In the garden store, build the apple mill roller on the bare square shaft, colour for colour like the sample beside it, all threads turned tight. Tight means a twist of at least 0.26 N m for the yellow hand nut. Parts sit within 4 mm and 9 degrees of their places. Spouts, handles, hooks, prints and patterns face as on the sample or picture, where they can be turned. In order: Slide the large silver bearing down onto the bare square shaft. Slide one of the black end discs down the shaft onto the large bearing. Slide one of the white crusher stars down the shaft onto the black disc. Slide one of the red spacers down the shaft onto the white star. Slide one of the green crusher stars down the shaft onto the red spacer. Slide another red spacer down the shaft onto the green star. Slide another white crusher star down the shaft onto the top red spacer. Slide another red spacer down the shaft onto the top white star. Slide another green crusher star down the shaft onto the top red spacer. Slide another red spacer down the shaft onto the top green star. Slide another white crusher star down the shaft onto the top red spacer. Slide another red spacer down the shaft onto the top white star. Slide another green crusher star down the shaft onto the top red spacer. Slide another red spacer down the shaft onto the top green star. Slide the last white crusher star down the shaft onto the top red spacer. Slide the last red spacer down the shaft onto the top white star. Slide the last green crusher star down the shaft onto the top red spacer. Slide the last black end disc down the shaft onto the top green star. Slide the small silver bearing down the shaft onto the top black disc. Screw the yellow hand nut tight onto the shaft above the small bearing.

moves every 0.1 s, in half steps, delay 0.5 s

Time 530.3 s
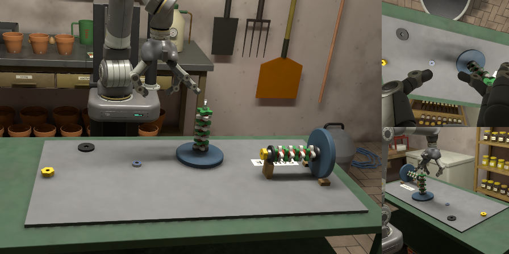C524 R482623573501600500594499535056t500459664i530624658m500538666r470625657e443547664

R415564498500500500500
R417564499
R419562499
R425556501
R437548501
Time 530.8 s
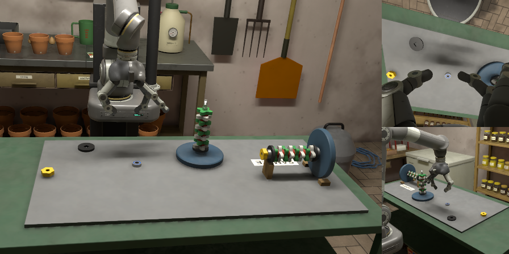C524 R458641573500600500593500536056t500459664i530625657m500538666r470625657e439546667

R456532500
R475518501
R489508501
hold
R500500500
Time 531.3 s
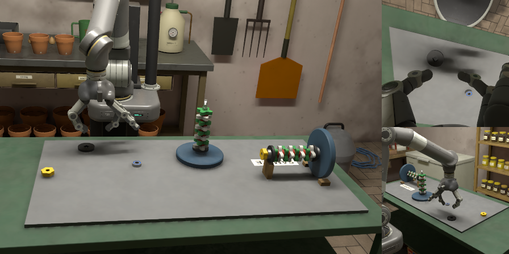C524 R435658573501600500593499536056t500459664i530625657m500538666r470625657e437547662

R500500500500498500500
hold
hold
R500508500
R500518500
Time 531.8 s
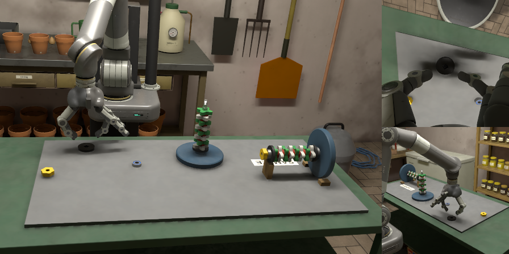C524 R429663573500600500593500536056t500459664i530625657m500538666r470625657e436547660

R502530501
R501538502
R500532500
R500522500t500502497m500497495
R500514500t500502499i500499501m500498500
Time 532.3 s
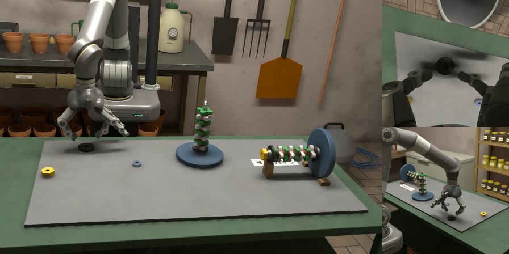C524 R429665573500600500593500537056t500459664i530625657m500538666r470625657e436547659

R500510500t500504498i500496503m500495499r500495504
R500508500t500504495i500499500m500496496r500500501
R500506500i500501499m500497495r500501499
R500504500t500500501m500501501
R500502500t500500504i500498502m500497502r500498502
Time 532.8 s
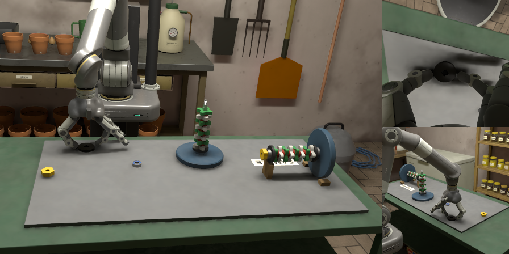C524 R429673573500600500593500537053t500460663i530625657m500536664r470625657e436548655

Ri500493506r500494505
Rt500503499i500493506m500495498r500493506
Ri500492506r500492506
Ri500492506r500492506
Ri500493505r500492505
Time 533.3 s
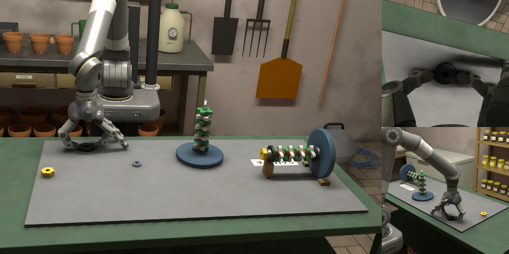C524 R429674573500600500593500537050t500462660i530624657m500535663r470624657e436549654

Ri500493505r500493505
R500500500
R498492499r500494504
R498480499i500494504r500493504
R502458501499502502500i500495503r500494503
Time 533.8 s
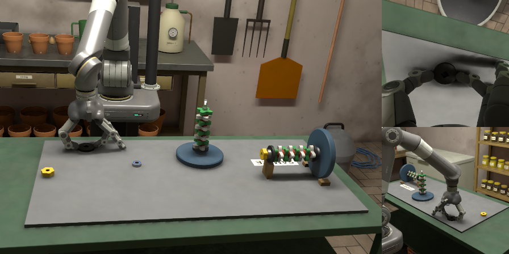C524 R429674573500600500593500537048t500462660i530615665m500534662r470615665e436549654

R510438501i500496502r500495503
R525422501499506502500i500496502r500496502
R542414500500510500500i500496502m500497499
R558416500502514501500i500498501r500499501
R567422499502518501500r500501500
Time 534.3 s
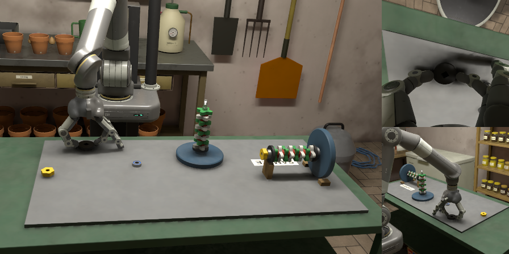C524 R429671573501600500593499536048t500462660i530608670m500534662r470607670e436548655

R575428499502518501500
R579432500502518501500i500501500r500501499
R584438499501518498500i500501499
R588442498501518498500r500501499
R590446499500516500500
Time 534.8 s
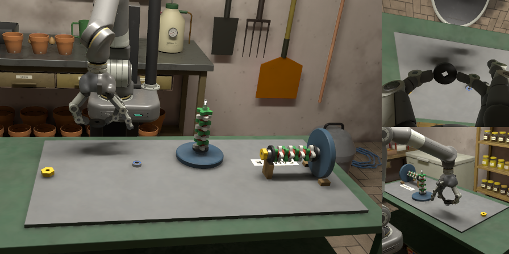C524 R439649573500600499596500528049t500462660i530603672m500534662r470603672e436546666

R590448499500516500500
R592452500501518498500
R592454500501518498500
R594456500500516500500
R596460499500516500500
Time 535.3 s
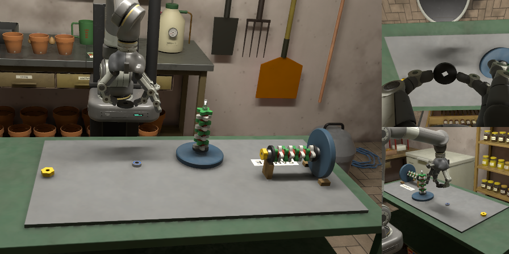C524 R465629573499600499600501509049t500462660i530604671m500534662r470604671e439546668

R600466500501518498500
R600474500501518498500
R600486500500516500500
R598500499500514500500e550520464
R584518499501510498500
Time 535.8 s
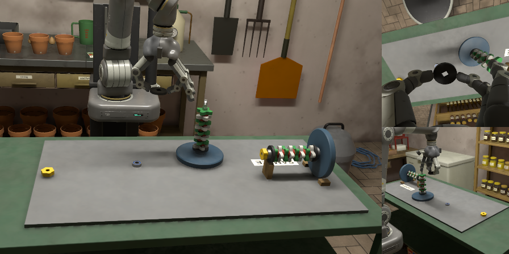C524 R491616573499600500600501492049t500462660i530604671m500534662r470604671e445548660

R563528499501506498500
R535526500
R519518499499500498500
R506510500
R500502500
